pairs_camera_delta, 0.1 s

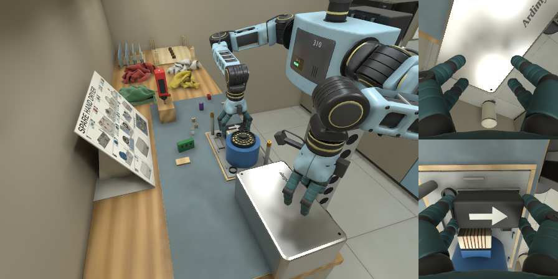R 101 -47 903, 4 79 62, 96 -20 19, 84, tips 19 -50 131, 19 50 131, -19 50 131, -19 -50 132. L 207 117 484, 3 78 62, 70 -46 55, 58, tips 18 37 131, 19 -37 131, -19 -37 131, -19 37 131. Base. Camera 1440, -3 -79 -62

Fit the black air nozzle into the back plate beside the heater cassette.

R: position x=+0 y=+1 z=+1 rotation rx=+0.3 ry=-0.1 rz=+0.1 grip=-15 thumb thumb_x=+0 thumb_y=+18 thumb_z=+0 index index_x=+0 index_y=-27 index_z=-1 middle middle_x=+0 middle_y=-27 middle_z=-1 ring ring_x=+0 ring_y=+26 ring_z=-1 | L: position x=+0 y=+0 z=+0 rotation rx=-0.1 ry=+0.0 rz=+0.0 grip=+1 index index_x=+0 index_y=+1 index_z=+0 middle middle_x=+0 middle_y=+0 middle_z=+0 ring ring_x=+0 ring_y=+0 ring_z=+0 | base forward=+0 left=+0 turn_left=+0.0
